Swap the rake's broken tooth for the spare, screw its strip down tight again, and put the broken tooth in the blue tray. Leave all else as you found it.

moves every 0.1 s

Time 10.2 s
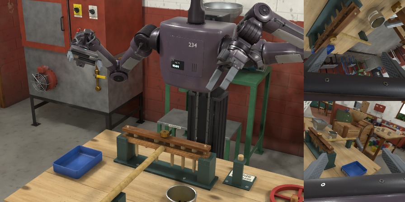C523 R439621632527507404412461472110e461663740 L553617559448573457523463410110e655597600

R501501501 L501501501
B502505502
B508516506
R502500499 L502501499 B514530512
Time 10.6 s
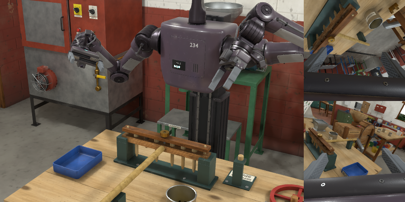C523 R442621628529506404412461471110e463663737 L557617556448573456524463410110e658597598

B519541516
B521545517
B519541516
B514531512
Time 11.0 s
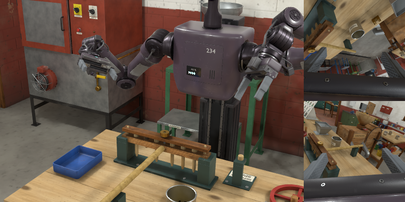C523 R457621603534507406414461466110e471663715 L576618536450573454529464411110e673597587

B508517507
hold
L497499504
hold
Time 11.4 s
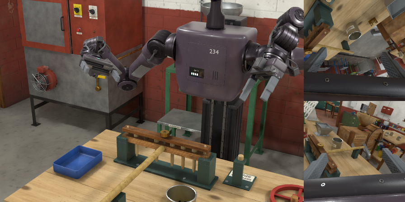C523 R458621601534507406414461466110e473663710 L578617536451573453529463412110e677597584

hold
hold
hold
hold
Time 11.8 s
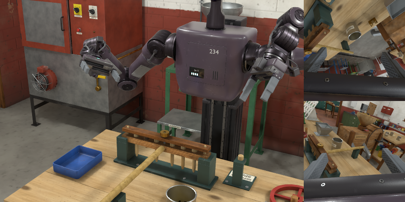C523 R459621601534507406414461466110e473663710 L578617535451573453530463412110e677597584

hold
R501506496503501499460 L498508499502501503460
R502511490506502497460 L494515497504502507460
R503514485507503496460 L491520495506502509460e489552477
